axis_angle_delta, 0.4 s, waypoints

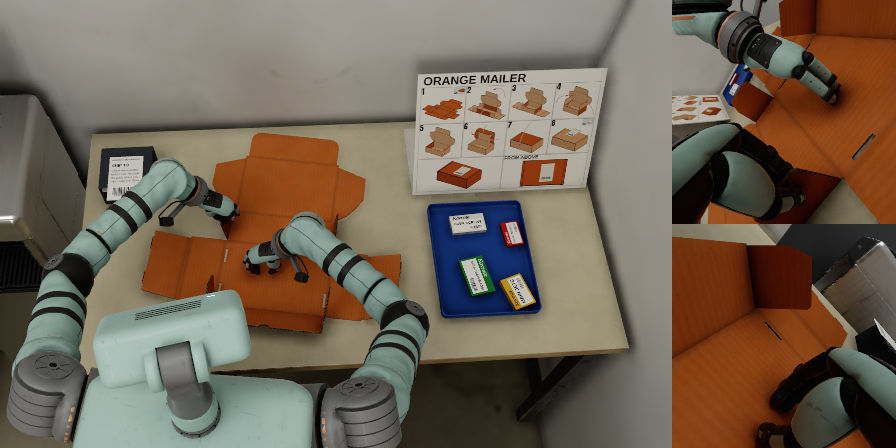R 465 -20 14, 0 -1 -100, 4 100 -1, 18, tips 13 23 104, 17 52 104, 4 55 104. L 563 75 60, 14 0 -99, 4 100 0, 0, tips 13 -33 104, 17 -43 105, 3 -43 105. Base. Camera -238 -185 1572, 47 1 -88, 6 -100 3

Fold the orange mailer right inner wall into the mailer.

right position: -0.1 0.0 -1.3; rotation: 0.94 0.31 -0.12 0.4; gripper: 0.4; thumb: 0.1 0.6 -0.1; index: 0.1 -0.1 0.0; middle: 0.0 0.0 0.0
left position: -2.3 0.1 0.1; rotation: -0.01 -1.00 0.02 1.9; thumb: 0.2 -1.8 -0.7; index: -0.1 0.9 -0.4; middle: 0.1 0.8 -0.4
